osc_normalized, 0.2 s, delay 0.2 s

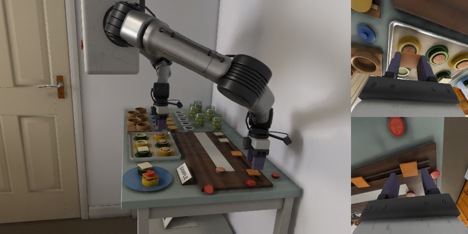R 489 -283 64, 0 0 -100, -21 -98 0, 53. L 232 153 72, 0 0 -100, 2 -100 0, 40. Base. Camera -38 -1059 495, 26 92 -29, 96 -26 4

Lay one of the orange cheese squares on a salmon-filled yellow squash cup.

[0.002, -0.003, -0.064, 0.000, 0.000, 0.000, -0.04, -0.001, 0.001, -0.066, 0.000, 0.000, 0.000, 0.17, 0.000, 0.000, 0.000]
